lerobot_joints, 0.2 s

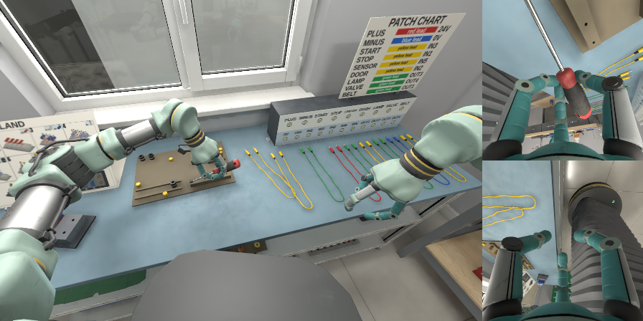R joints 84 69 -78 126 -110 100 36, 377 -270 974, -1 27 -96, -98 17 6, 42, tips 0 -29 147, 25 14 147, -25 14 146. L joints 71 37 -71 95 -121 96 40, 521 115 896, -1 -37 -93, 97 23 -10, 17, tips 0 28 146, 11 -7 144, -3 -8 145. Torso joints 358. Base. Head 5 46. Camera 106 6 1393, 69 6 -72, 8 -100 0
{"right_j1.pos": 84.0, "right_j2.pos": 69.2, "right_j3.pos": -78.0, "right_j4.pos": 126.1, "right_j5.pos": -110.0, "right_j6.pos": 100.2, "right_j7.pos": 36.1, "right_grip.pos": 29, "right_thumb_x.pos": 0.0, "right_thumb_y.pos": -28.8, "right_thumb_z.pos": 146.7, "right_index_x.pos": 25.1, "right_index_y.pos": 14.5, "right_index_z.pos": 147.0, "right_middle_x.pos": -24.7, "right_middle_y.pos": 14.4, "right_middle_z.pos": 146.4, "left_j1.pos": 70.6, "left_j2.pos": 36.9, "left_j3.pos": -71.5, "left_j4.pos": 95.2, "left_j5.pos": -120.9, "left_j6.pos": 95.6, "left_j7.pos": 40.2, "left_grip.pos": 12, "left_thumb_x.pos": 0.0, "left_thumb_y.pos": 27.9, "left_thumb_z.pos": 146.4, "left_index_x.pos": 10.7, "left_index_y.pos": -7.5, "left_index_z.pos": 143.9, "left_middle_x.pos": -2.9, "left_middle_y.pos": -7.7, "left_middle_z.pos": 145.4, "t1.pos": 357.6, "forward.pos": 0.0, "left.pos": 0.0, "turn_left.pos": 0.0, "pan.pos": 4.7, "tilt.pos": 45.7}

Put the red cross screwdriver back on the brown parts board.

{"right_j1.pos": 85.8, "right_j2.pos": 75.0, "right_j3.pos": -82.3, "right_j4.pos": 127.4, "right_j5.pos": -118.5, "right_j6.pos": 106.5, "right_j7.pos": 27.8, "right_grip.pos": 29, "right_thumb_x.pos": 0.0, "right_thumb_y.pos": -28.6, "right_thumb_z.pos": 146.9, "right_index_x.pos": 25.1, "right_index_y.pos": 14.4, "right_index_z.pos": 147.0, "right_middle_x.pos": -24.8, "right_middle_y.pos": 14.5, "right_middle_z.pos": 146.4, "left_j1.pos": 74.1, "left_j2.pos": 33.2, "left_j3.pos": -76.7, "left_j4.pos": 85.2, "left_j5.pos": -125.1, "left_j6.pos": 98.7, "left_j7.pos": 39.7, "left_grip.pos": 1, "left_thumb_x.pos": 0.0, "left_thumb_y.pos": 18.6, "left_thumb_z.pos": 143.3, "left_index_x.pos": 6.2, "left_index_y.pos": -3.7, "left_index_z.pos": 141.2, "left_middle_x.pos": 4.1, "left_middle_y.pos": 2.3, "left_middle_z.pos": 139.2, "t1.pos": 357.6, "forward.pos": 0.0, "left.pos": -0.1, "turn_left.pos": 0.0, "pan.pos": 4.6, "tilt.pos": 45.7}
